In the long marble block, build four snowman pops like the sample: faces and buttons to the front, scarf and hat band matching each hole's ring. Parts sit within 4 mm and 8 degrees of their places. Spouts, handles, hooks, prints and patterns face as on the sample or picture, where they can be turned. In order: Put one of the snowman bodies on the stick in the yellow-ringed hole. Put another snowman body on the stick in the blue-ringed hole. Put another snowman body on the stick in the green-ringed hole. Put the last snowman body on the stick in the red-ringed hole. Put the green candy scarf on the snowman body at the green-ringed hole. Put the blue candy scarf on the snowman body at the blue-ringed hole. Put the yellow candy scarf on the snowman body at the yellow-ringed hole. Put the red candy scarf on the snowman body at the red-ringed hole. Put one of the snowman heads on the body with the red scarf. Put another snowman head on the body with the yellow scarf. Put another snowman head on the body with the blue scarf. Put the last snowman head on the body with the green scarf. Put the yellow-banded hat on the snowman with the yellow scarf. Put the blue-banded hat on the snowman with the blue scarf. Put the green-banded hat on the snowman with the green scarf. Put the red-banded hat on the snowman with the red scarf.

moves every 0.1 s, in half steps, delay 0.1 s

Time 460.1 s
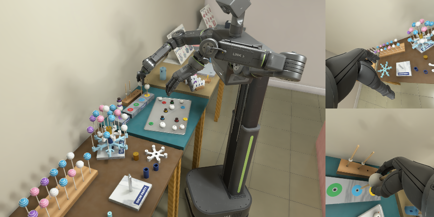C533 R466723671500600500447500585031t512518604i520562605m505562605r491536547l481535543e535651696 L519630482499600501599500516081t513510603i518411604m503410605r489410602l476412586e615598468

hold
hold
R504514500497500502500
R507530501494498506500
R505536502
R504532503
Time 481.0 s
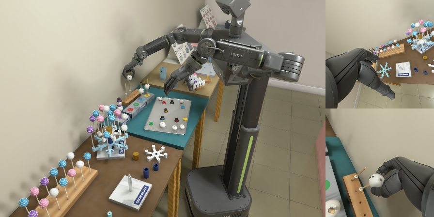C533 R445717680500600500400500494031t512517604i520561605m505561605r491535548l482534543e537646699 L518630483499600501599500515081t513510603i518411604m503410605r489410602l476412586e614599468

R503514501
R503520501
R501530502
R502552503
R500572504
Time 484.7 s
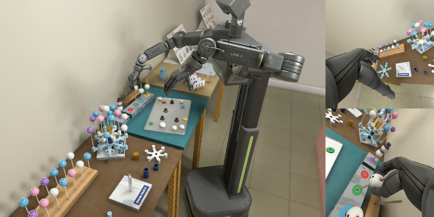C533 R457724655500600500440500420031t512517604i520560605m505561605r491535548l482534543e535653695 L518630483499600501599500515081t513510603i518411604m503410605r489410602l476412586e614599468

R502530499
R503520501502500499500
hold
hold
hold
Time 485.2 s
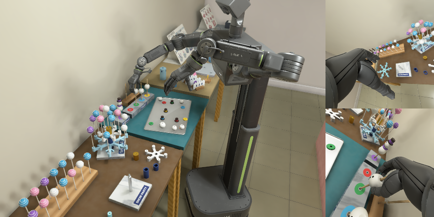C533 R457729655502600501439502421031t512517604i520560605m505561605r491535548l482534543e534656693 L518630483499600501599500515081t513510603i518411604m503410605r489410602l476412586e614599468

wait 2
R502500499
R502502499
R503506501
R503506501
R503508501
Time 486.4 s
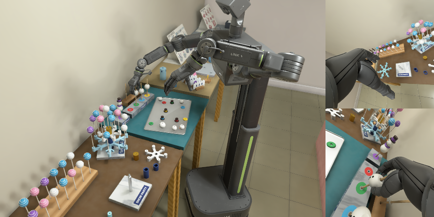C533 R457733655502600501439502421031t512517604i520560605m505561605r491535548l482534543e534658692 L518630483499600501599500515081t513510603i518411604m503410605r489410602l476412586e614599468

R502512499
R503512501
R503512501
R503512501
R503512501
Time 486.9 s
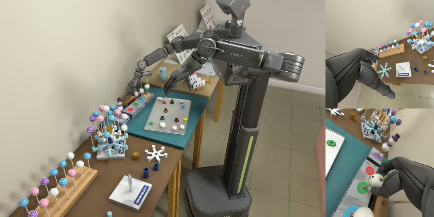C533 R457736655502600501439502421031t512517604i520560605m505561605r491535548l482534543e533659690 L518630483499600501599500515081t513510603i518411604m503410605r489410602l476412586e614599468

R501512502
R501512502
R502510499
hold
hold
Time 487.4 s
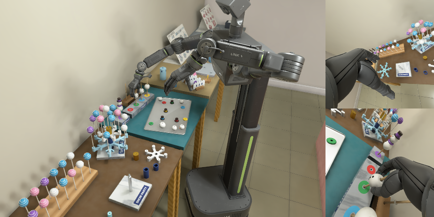C533 R457738655502600501439502421031t512517604i520560605m505561605r491535548l482534543e533661689 L518630483499600501599500515081t513510603i518411604m503410605r489410602l476412586e614599468

hold
Rt500510498i499495499m500496499
Rt500499500i500499500m500499500
Ri500501500m500501500
Rt500499500i500502500m500502500
Rt500499500i500503500m500502500
Rt500498500i500503500m500503500
Rt500492500i500508500m500508500r500500502l500499502
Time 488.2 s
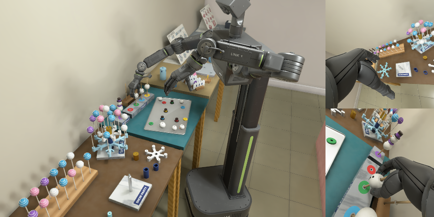C533 R457738655502600501439502421038t512514604i520563605m505564605r491535548l482534543e533661689 L518630483499600501599500515081t513510603i518411604m503410605r489410602l476412586e614599468

Rt501493500i500508500r500499505l501498503
Rl500499504
Rt500499500i500502500r500500502
Rr500500502
Rl500500501
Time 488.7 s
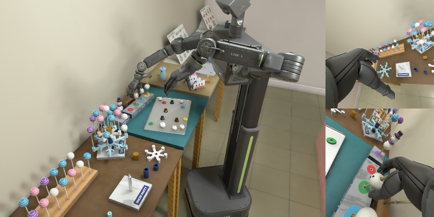C533 R457738655502600501439502421052t513507604i520572605m505572605r491534552l482533548e533661689 L518630483499600501599500515081t513510603i518411604m503410605r489410602l476412586e614599468

Rr500500502l501500501
Rr500500502l501500501
Rl500500501
Rl500500501
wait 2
R503472501
R503446501
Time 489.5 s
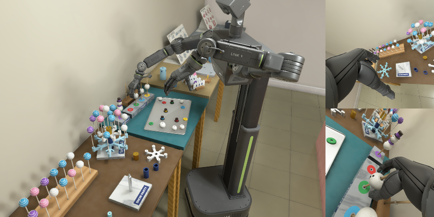C533 R457738655502600501439502421052t512507604i520572605m505572605r491534555l482533550e533660690 L518630483499600501599500515081t513510603i518411604m503410605r489410602l476412586e614599468

R503426501e504456528
R507424496500496500500
R523444476500482500500
R542470452500466500500
R557494430497446499500
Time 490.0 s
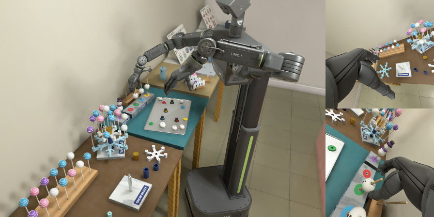C533 R459725653501600501444502417052t512507604i520572605m505572605r491534555l482533550e535653695 L518630483499600501599500515081t513510603i518411604m503410605r489410602l476412586e614599468

R566508418497430499500
R571516413497418499500
R570520416498412501500e471520461
R566522418500410500500
R564526421500408500500
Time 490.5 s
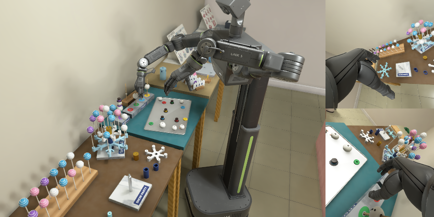C533 R473727635500600501496501400052t512507604i520572605m505572605r491534555l482533550e531657689 L518630483499600501599500515081t513510603i518411604m503410605r489410602l476412586e614599468

R563528424499408498500
R562530427497408499500
R561532428497410499500e460524424
R562536427499410498500e455510415
R561540425500410500500e450498406
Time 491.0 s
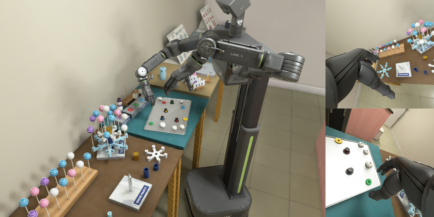C533 R486734619500600500560500420052t512507604i520572605m505572605r491534555l482533550e523662675 L518630483499600501599500515081t513510603i518411604m503410605r489410602l476412586e614599468

R561544425500412500500e451492395
R561552428499414498500e459494385
R558560431499420498500e468500376
R546562447500434500500e482508384
R532556464500450500500e495514404
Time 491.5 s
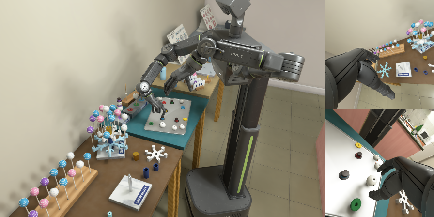C533 R499746602501600500596499473052t512507604i520572605m505572605r491534555l482533550e515662650 L518630482499600501599500515081t513510603i518411604m503410605r489410602l476412586e614599468

R518538483498472501500e499514441
hold
hold
hold
R501500502500500500500
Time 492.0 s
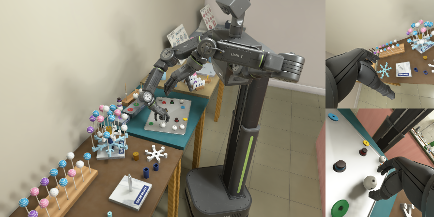C533 R502752599500600499599499489052t512507604i520572605m505572605r491534555l482533550e515663644 L518630483499600501599500515081t513510603i518411604m503410605r489410602l476412586e614599468

hold
hold
R503498501
hold
R504502503
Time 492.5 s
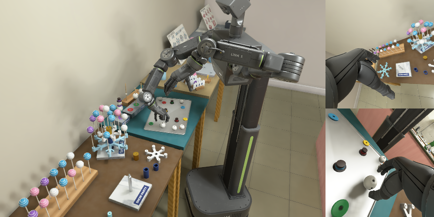C533 R502752599501600500599499489052t512507604i520572605m505572605r491534555l482533550e515663643 L518630482499600501599500515081t513510603i518411604m503410605r489410602l476412586e614599468

R508518502
R513536502
R513544502
R508542502501500502500
R504528503
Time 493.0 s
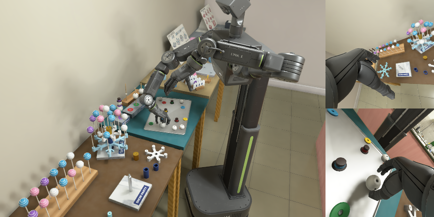C533 R504759599501600500599499489052t512507604i520572605m505572605r491534555l482533550e518668640 L518630482499600501599500515081t513510603i518411604m503410605r489410602l476412586e614599468

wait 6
R502498503
hold
hold
hold
Rt500506500i500495500m500494500
Rt500512500i500489500m500489500
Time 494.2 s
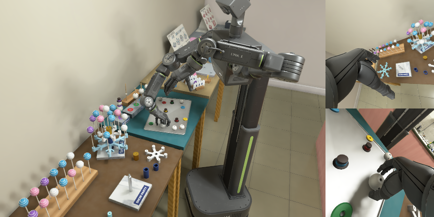C533 R504761599500600500599500489052t512507604i520571605m505571605r491534555l482533550e518669639 L518630482499600501599500515081t513510603i518411604m503410605r489410602l476412586e614599468

Rt500508500i500491500m500492500
Rt500505500i499498500m500498500
Rt501511498i499497499m500496499r500500498l500500498
Rt502519496i499493499m500492498l501500498
R504484503500502500500i499492498m500491497r500500497
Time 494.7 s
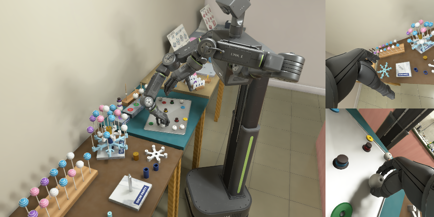C533 R504761599500600500599500489035t513517604i520563605m505564605r491534554l482533549e518669639 L518630482499600501599500515081t513510603i518411604m503410605r489410602l476412586e614599468

R502460503500508500500t501518496i499489498m499489497l501501498
R499428510500526500500m499488497r500500498e476448564
R496400518500548500500t501518495m500490497r500500498l500500498e476428598
R492384532500570500500r500500498l500500498e486418624
R488382545499582498500e505420637
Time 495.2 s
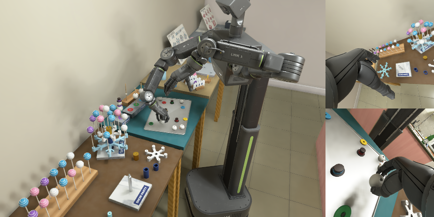C533 R503748601499600501596501472032t513518604i519562605m505562605r492534551l482534546e514658655 L518630482499600501599500515081t513510603i518411604m503410605r489410602l476412586e614599468

R482392558497588499500t500519495r500500498l500500498e521424637
R478404567497592499500
R473418575499594498500
R470428578499594498500r500501499l500501499
R467438580499594498500e566452603
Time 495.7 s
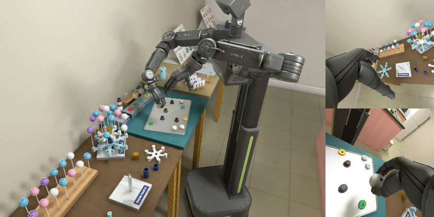C533 R498727614499600500557501418031t512518604i520561605m506562605r492534549l482534543e522643684 L518630483499600501599500515081t513510603i518411604m503410605r489410602l476412586e614599468

R465446581499594498500e568456590
R461452583500594500500e569458579
R461458583500594500500t502518495r500501499l500501500e564458565
R459462582498594501500
R456466582498596501500e557474546
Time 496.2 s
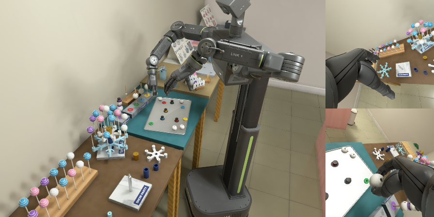C533 R489716632500600501490501401031t512518604i520561605m506562605r492535548l482535543e536634701 L518630483499600501599500515081t513510603i518411604m503410605r489410602l476412586e614599468

R452468579498596501500e553486537
R448472579500594500500e546494529
R443476579500594500500
R439480580500594500500
R433482578500596500500
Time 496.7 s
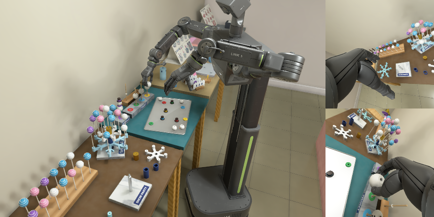C533 R478710649501600500427500431031t512518604i520561605m506562605r492535547l482535543e546632707 L518630483499600501599500515081t513510603i518411604m503410605r489410602l476412586e614599468

R425484576501596502500
R417488573503594501500
R408492569503594501500
R398496559503592501500
R387498549503588501500e415504433
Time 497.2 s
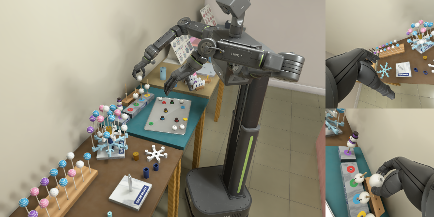C533 R460707665501600499400501495031t512518604i520561605m506562605r492535547l482535543e540633703 L518630483499600501599501515081t513510603i518411604m503410605r489410602l476412586e614599468

R391502531503578501500
R403502515504562503500
R431504504504542503500
R465502499501522502500
hold
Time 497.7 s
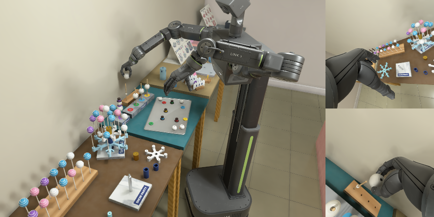C533 R440708670501600500409501542031t512518604i520561605m506562605r492535547l482535543e525635690 L518630483499600501599500515081t513510603i518411604m503410605r489410602l476412586e614599468

hold
hold
hold
hold
Rt503518495i500492498m499490497r500501499
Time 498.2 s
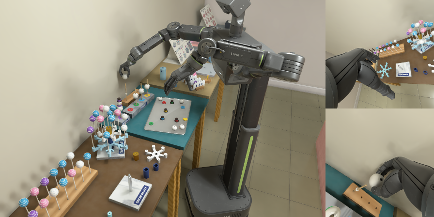C533 R439708670500600499410500543031t512518604i520561605m506562605r492535547l482535543e525636689 L518630483499600501599501515081t513510603i518411604m503410605r489410602l476412586e614599468

R502498499
hold
hold
R502518499
R502536499
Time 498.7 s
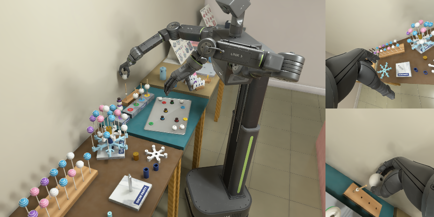C533 R439708670500600499410500543031t513518604i520562605m505562605r492536547l481535543e525636689 L518630483499600501599500515081t513510603i518411604m503410605r489410602l476412586e614599468

R502546499
R503540501
R503530501
R504520500t500518496
R503514501
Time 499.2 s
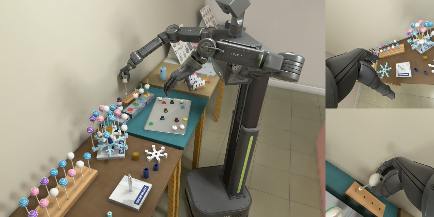C533 R439717670500600499410501543031t513518604i520562605m505562605r492536547l481535543e524640687 L518630483499600501599500515081t513510603i518411604m503410605r489410602l476412586e614599468

R503512501
R501520502
R501532502
R501552502e486524476
R500570504
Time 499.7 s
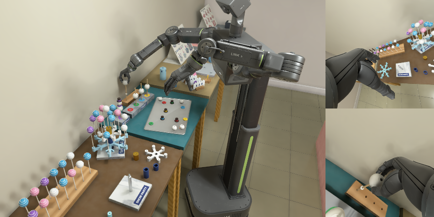C533 R439721670500600499410500544031t512518604i520561605m505562605r492536547l481535543e523643684 L518630483499600501599501515081t513510603i518411604m503410605r489410602l476412586e614599468

R500582504
R500582504
R500568504
R502550503
R504530503
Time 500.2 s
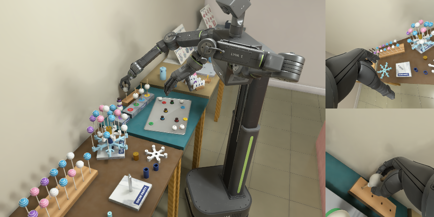C533 R438736670500600499410501543031t512518604i520561605m505562605r492536547l481535543e521652678 L518630483499600501599500515081t513510603i518411604m503410605r489410602l476412586e614599468

hold
R503506501
hold
hold
hold
R503478501
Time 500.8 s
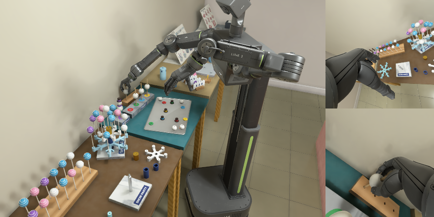C533 R438739670500600499410500543031t512518604i520561605m505562605r492536547l481535543e521653677 L518630483499600501599501515081t513510603i518411604m503410605r489410602l476412586e614599468

R503454501
R501428502
R504422500500502500500t502519495i499493499e505450529
R509432483500508500500
R515450462500516500500
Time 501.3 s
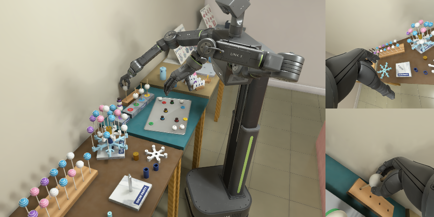C533 R438727670500600500410500544032t512518604i520561605m505562605r492536547l481535543e522645683 L518630483499600501599500515081t513510603i518411604m503410605r489410602l476412586e614599468

R523466430502530499500
R530476401502544499500
R535486382500554500500e464502435
R538494378500556500500e460506419
R535502394500546500500e461504417
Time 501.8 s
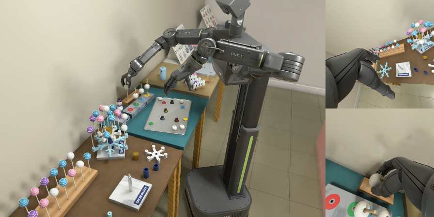C533 R444721652500600500426500567032t512518604i520562605m505562605r492536547l481535543e517643674 L518630483499600501599500515081t513510603i518411604m503410605r489410602l476412586e614599468

R528508418502534499500e471502427
R519508451e482500451
R511504478500508500500
R504502495
hold
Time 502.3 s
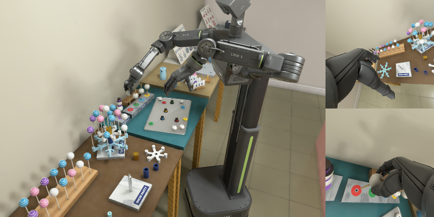C533 R448723638500600501440500580032t512518604i520562605m505562605r492536547l481535543e513643665 L518630482499600501599500515081t513510603i518411604m503410605r489410602l476412586e614599468

hold
hold
hold
R501512497
R500524496
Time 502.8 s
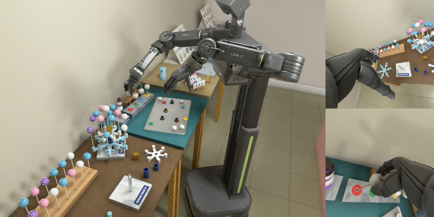C533 R448723638500600500440500580032t512518604i520562605m505562605r492536547l481535543e513644664 L518630483499600501599500515081t513510603i518411604m503410605r489410602l476412586e614599468

R500530496
R501528497
R503518501
hold
hold
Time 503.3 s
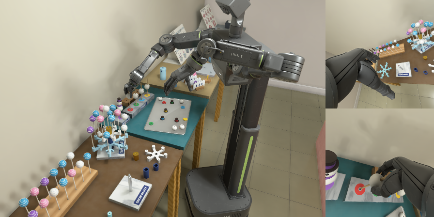C533 R448729638500600500440500580032t512518604i520562605m505562605r492536547l481535543e513647662 L518630483499600501599500515081t513510603i518411604m503410605r489410602l476412586e614599468

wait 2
R501500502
R501504502
R503506501
R503506501
R503508501
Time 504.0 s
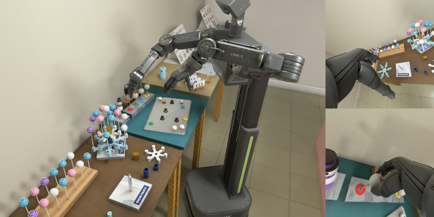C533 R448730638500600500440500580032t512518604i520562605m505562605r492536547l481535543e513648662 L518630483499600501599500515081t513510603i518411604m503410605r489410602l476412586e614599468

R503508501
R503510501500502500500
R501512502
R502512503
R502512503
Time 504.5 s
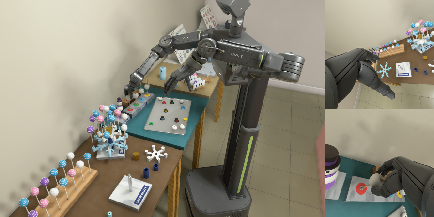C533 R448732637500600500441500581032t512518604i520562605m505562605r492536547l481535543e513650660 L518630483499600501599500515081t513510603i518411604m503410605r489410602l476412586e614599468

R502512503
R503512501
R503512501
R503512501
R503512501
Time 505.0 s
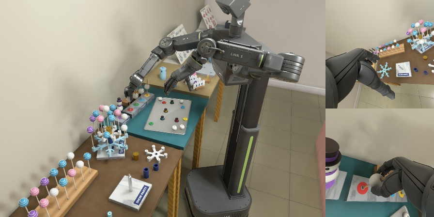C533 R448735638500600500441500581032t512518604i520562605m505562605r492536547l481535543e513652659 L518630483499600501599500515081t513510603i518411604m503410605r489410602l476412586e614599468

R503512501
R503512501
R501512502
hold
hold
